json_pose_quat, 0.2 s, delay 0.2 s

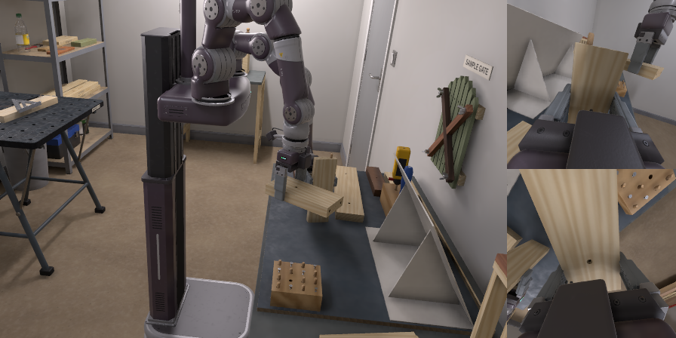R 313 -379 1041, -1 0 -100, -53 -85 1, 90. L 418 -208 995, 26 -97 3, -97 -26 0, 70. Base. Camera 281 -1456 1572, -6 91 -41, 99 9 6
{"right": {"position": [0.313, -0.379, 1.041], "rotation": [0.001, 0.961, -0.275, -0.005], "gripper": 0.090}, "left": {"position": [0.418, -0.208, 0.995], "rotation": [0.435, 0.554, -0.425, 0.569], "gripper": 0.070}, "base": [0.000, 0.000, 0.000]}

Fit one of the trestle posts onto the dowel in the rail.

{"right": {"position": [0.377, -0.335, 1.100], "rotation": [0.000, 1.000, -0.028, -0.001], "gripper": 0.079}, "left": {"position": [0.417, -0.208, 0.992], "rotation": [0.432, 0.556, -0.427, 0.567], "gripper": 0.059}}
